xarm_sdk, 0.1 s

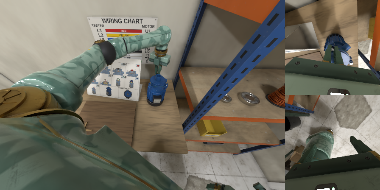R 258 -288 -13, 0 -1 -100, -12 -99 1, 110. L 592 267 214, 0 0 -100, 8 -100 0, 9. Base. Head 36 50. Camera 120 45 594, 52 38 -77, 59 -81 0
right.set_servo_cartesian([257.7, -288.1, -12.8, 179.5, 0.1, -6.8])
right.set_gripper_position(850)
left.set_servo_cartesian([591.9, 267.0, 214.1, 179.9, 0.2, 4.6])
left.set_gripper_position(71)
base.move(0.0, 0.0, 0.0)
head.move(36.1, 50.0)

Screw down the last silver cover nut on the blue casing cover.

right.set_servo_cartesian([257.8, -288.0, -12.9, 179.5, 0.1, -6.8])
left.set_servo_cartesian([591.9, 268.5, 213.6, 179.9, 0.3, 23.4])
left.set_gripper_position(179)
base.move(0.1, 0.0, 0.0)
